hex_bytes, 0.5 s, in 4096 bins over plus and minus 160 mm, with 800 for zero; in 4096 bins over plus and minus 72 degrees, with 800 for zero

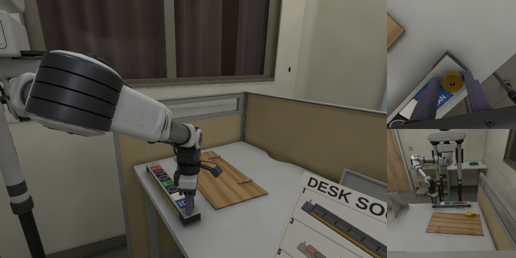R -16 422 560, 0 100 -1, -10 -1 -100, 36. Base. Camera 480, 0 29 96, 100 1 0

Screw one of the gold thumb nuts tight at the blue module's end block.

8037FE80080D803172ABB800800800
